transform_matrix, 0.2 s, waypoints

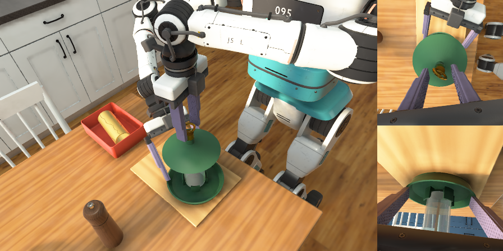R 506 -25 798, 15 70 -69, -98 21 -1, 128. L 513 14 990, 0 0 -100, -97 -26 0, 47. Base. Camera 787 379 1450, -43 -57 -70, -74 67 -9
right matrix: -0.139 -0.979 0.151 0.506 -0.680 0.205 0.704 -0.025 -0.720 -0.005 -0.694 0.798; gripper: 0.128
left matrix: 0.258 -0.966 0.000 0.513 -0.966 -0.258 -0.003 0.014 0.003 0.001 -1.000 0.990; gripper: 0.047
base: 0.000 0.000 0.000

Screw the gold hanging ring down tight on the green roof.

right matrix: -0.143 -0.979 0.148 0.505 -0.688 0.206 0.696 -0.026 -0.712 -0.003 -0.702 0.791
left matrix: 0.410 -0.912 0.002 0.514 -0.912 -0.410 0.000 0.014 0.001 -0.002 -1.000 0.990
